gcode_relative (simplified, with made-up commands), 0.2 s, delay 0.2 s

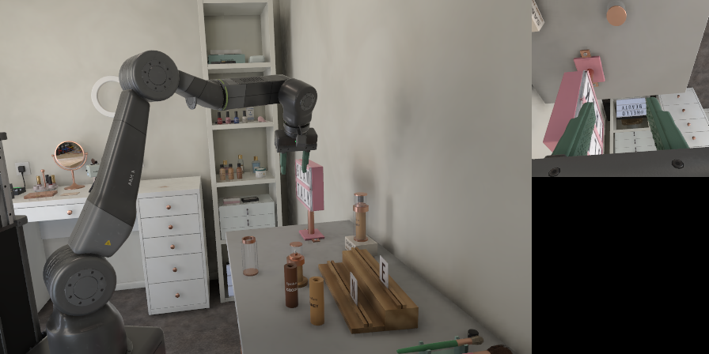R 465 439 269, -12 42 -90, -96 -28 0, 50. Base. Camera 552 -657 457, -15 97 -19, 99 14 -5

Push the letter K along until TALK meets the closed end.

G91 G1 X-4.0 Y-4.7 Z12.2 A-0.3 B0.0 C-0.1 S110.0
